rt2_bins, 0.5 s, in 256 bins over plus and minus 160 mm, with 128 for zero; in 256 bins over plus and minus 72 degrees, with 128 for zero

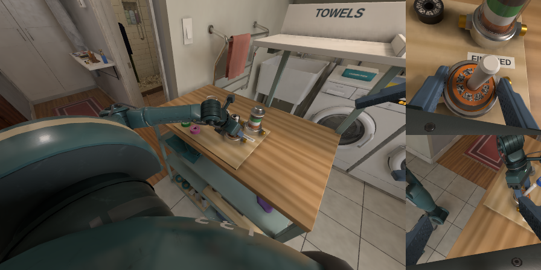R 380 -44 306, -26 74 -62, 77 55 34, 110. L 511 252 61, 68 -10 -73, -15 -99 0, 63. Base. Camera 91 56 439, 55 49 -68, 67 -74 0

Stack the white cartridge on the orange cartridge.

0 128 128 128 128 128 128 0 126 131 154 128 128 129 109 128 128 128
